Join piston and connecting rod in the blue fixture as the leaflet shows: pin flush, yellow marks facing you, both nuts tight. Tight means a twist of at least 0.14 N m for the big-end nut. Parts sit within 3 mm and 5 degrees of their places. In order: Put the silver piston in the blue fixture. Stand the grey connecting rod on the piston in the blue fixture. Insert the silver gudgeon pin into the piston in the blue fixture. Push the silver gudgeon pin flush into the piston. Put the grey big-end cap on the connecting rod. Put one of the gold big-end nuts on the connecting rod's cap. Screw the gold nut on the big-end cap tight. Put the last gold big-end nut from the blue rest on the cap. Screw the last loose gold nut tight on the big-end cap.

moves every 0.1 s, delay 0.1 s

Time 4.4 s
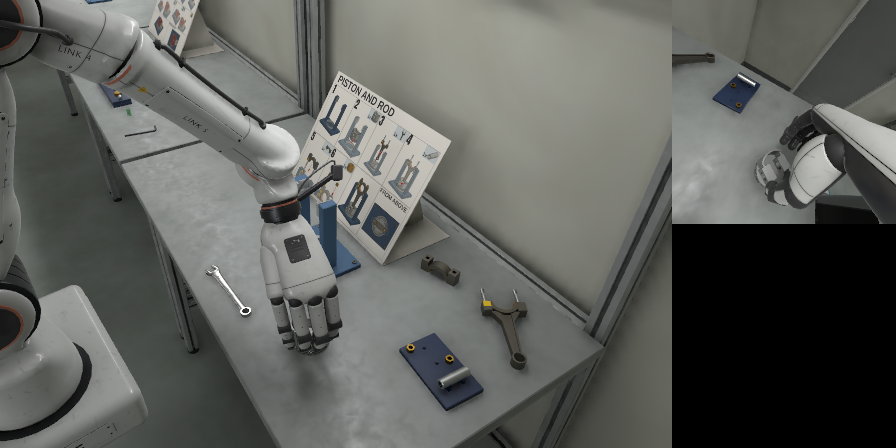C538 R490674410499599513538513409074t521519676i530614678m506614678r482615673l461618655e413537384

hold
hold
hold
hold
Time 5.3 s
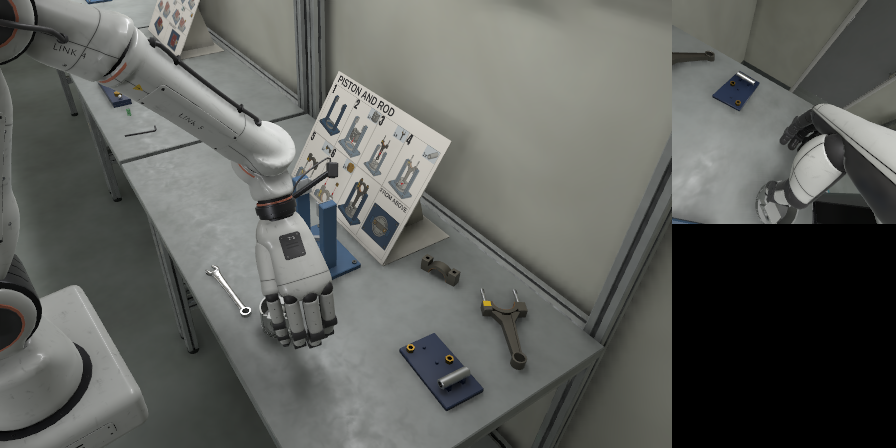C538 R483672415499599514537513408074t521519676i530614678m506614678r482615673l461618655e410536383

R467501520
R473504516500500501500
R481504511500501501500
R490503506
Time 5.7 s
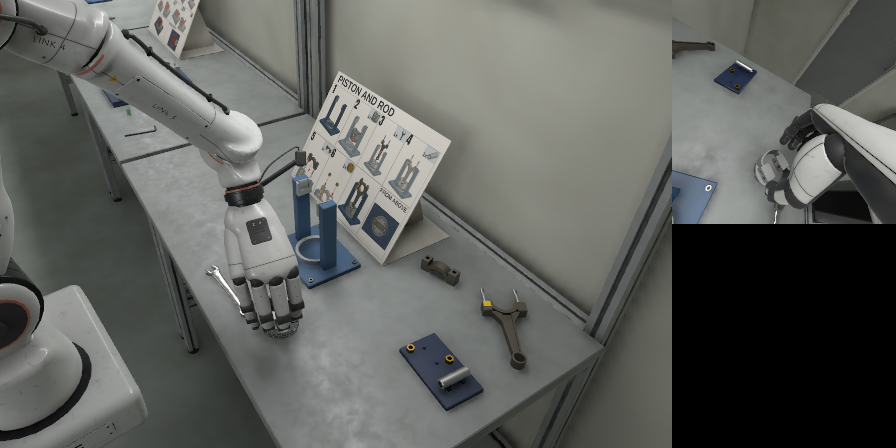C538 R473674421500599513537512408074t521519676i530614678m506614678r482615673l461618655e406535385

hold
hold
R500499499
R500500499
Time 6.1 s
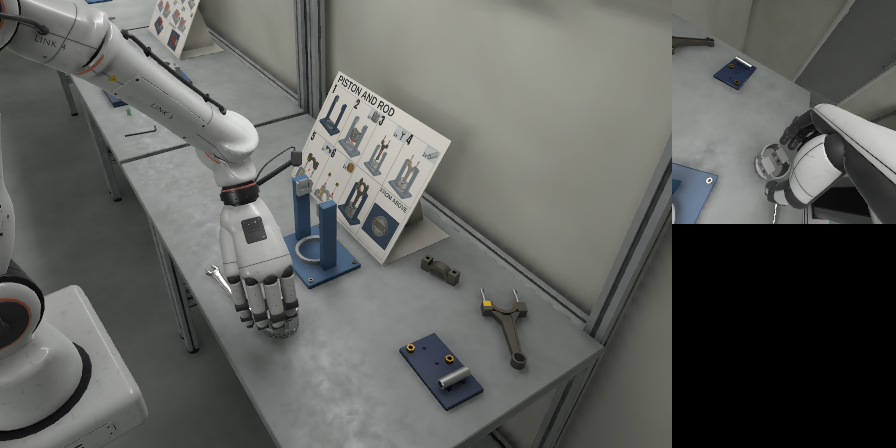C538 R472674421499599513536513408074t521519676i530614678m506614678r482615673l461618655e406535385

R501506497499500501500
R501512495
R501513496499500501500
R500511497
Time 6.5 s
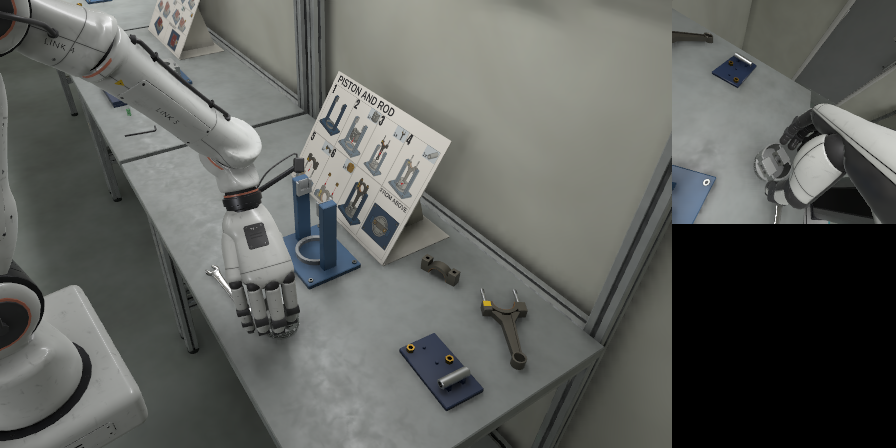C538 R472678420498599512536512408074t521519676i530614678m506614678r482615673l461618655e409536388

R500509498
R500508499
R500504499
hold
